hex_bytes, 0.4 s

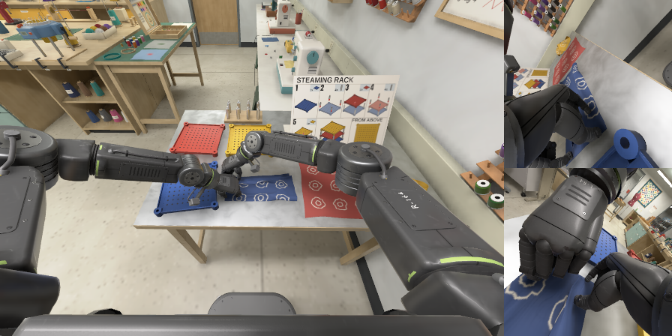R -76 551 403, 0 100 -7, -100 0 5, 17, tips 14 19 105, 12 60 105, 5 37 62, -8 34 55, -18 33 50. L -74 553 331, 0 98 18, -100 1 -6, 17, tips 13 -19 105, 13 -60 105, 5 -36 62, -8 -33 55, -18 -33 50. Base. Head 0 50. Camera 566, 0 77 64, 100 0 0

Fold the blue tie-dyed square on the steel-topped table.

83B7F980F8108BC7FBCA97F180B807800800800800800800800800800800800800800800800800800800D1E800800800800800800800800800800800800800800800800800800800800
